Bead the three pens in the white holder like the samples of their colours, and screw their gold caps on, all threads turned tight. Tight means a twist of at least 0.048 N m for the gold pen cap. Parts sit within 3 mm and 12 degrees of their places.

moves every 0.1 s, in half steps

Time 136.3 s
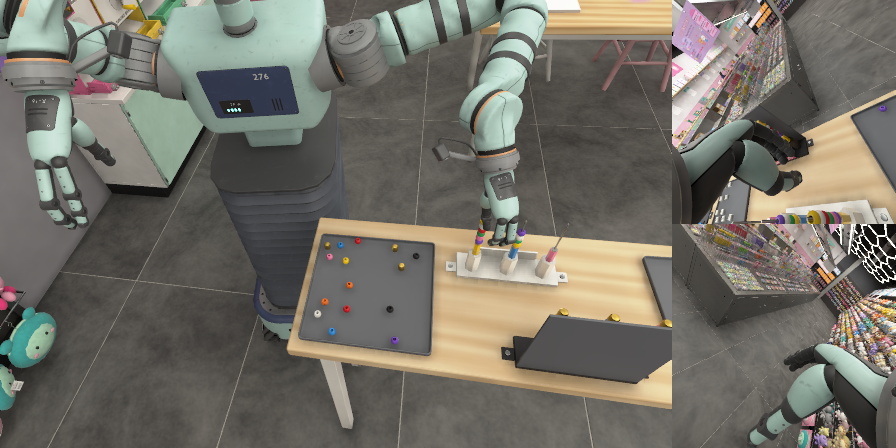C551 R418589340500600500499500400081t513490603i518589604m503590605e357561404 L549653363500600501472500596018t512476604i520446605m506446605e571592452

L411536471
L410536474
L409536477
L407540482e482520407
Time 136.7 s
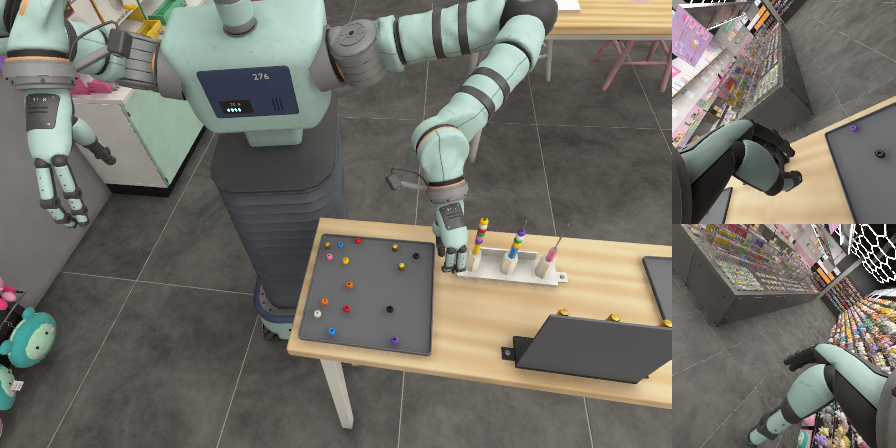C551 R418588340500600500499500400081t513490603i518589604m503590605e357561404 L530662356500600500473500596018t512476604i520446605m506446605e570596433

L406540485500502500500e472520403
L408538488
L408540493
L409542494
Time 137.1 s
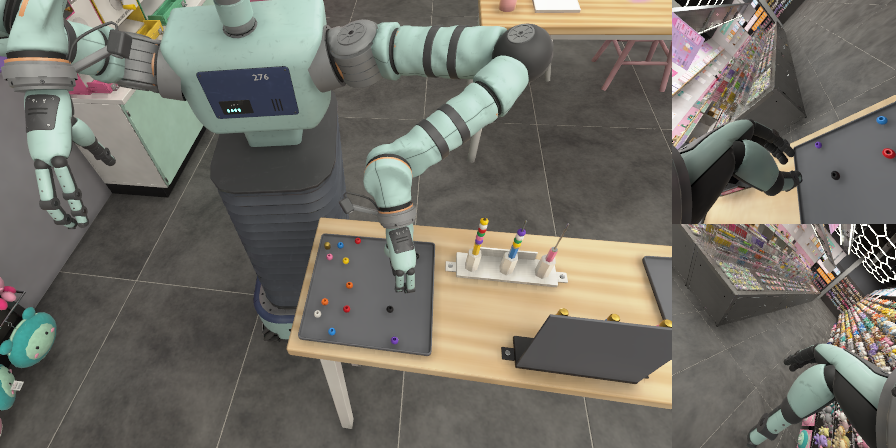C551 R418588340500600500499500400081t513490603i518589604m503590605e357561404 L510672353500600500474500596018t512476604i520446605m506446605e563601413

L411544498
L413546503
L420544505e441536431
L443538505
